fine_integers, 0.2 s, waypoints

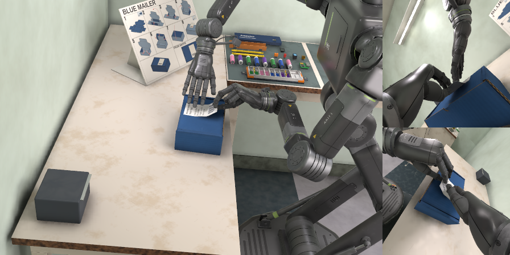R 436 -114 904, -1 -6 -100, 18 98 -6, 29, tips 55 104 74, 27 144 97, 4 151 105, -18 143 100, -40 124 84. L 392 -7 922, 83 19 -53, -55 3 -84, 0, tips 15 -41 124, 24 -52 125, 7 -53 125, -10 -43 55, -22 -42 51. Base. Camera 550 1308 1694, -5 -83 -55, -100 0 9
43574,-11431,90425,-2850,-31217,968,2871,5522,10371,7393,2670,14357,9659,357,15127,10485,-1761,14318,9994,-4009,12423,8384,39228,-744,92225,-16204,15033,-6830,0,1515,-4095,12396,2389,-5170,12474,653,-5277,12491,-976,-4284,5546,-2177,-4191,5065,0,0,0

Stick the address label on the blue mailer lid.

43188,-11418,90598,-2852,-31197,991,2930,5507,10385,7401,2668,14269,9692,457,15327,10185,-1761,14218,9994,-4047,12410,8449,38735,-639,92204,-16204,15032,-6825,0,1618,-5076,12065,2257,-4681,12278,582,-4932,12351,-986,-4306,5515,-2108,-4109,5138,7,-11,-4
